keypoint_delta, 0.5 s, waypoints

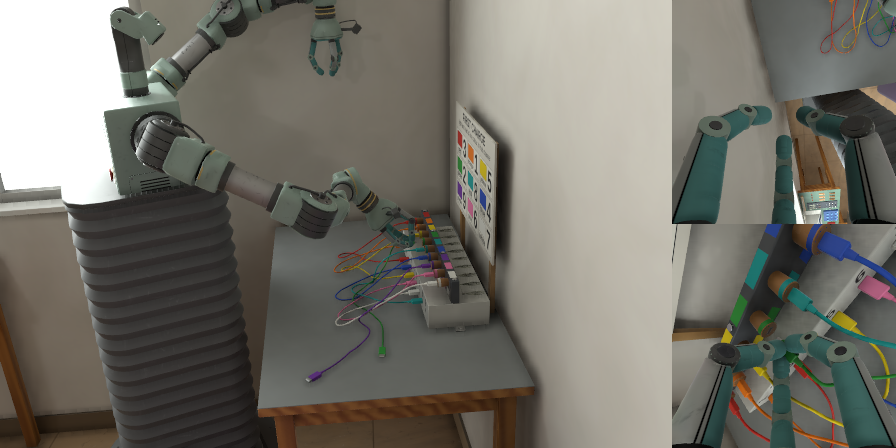R 149 790 1707, 67 74 2, -74 67 -3, 4, tips 0 -6 141, 11 3 144, -12 3 143. L -46 375 2044, 0 100 0, 37 0 -93, 30, tips 0 23 147, 20 -11 147, -20 -11 147. Camera 902, -3 39 92, 100 7 0

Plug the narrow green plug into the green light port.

R522495499485514502491506502t500500500i478498487m522497487 L500500500502500497498500505t500501499i501500500m500500500
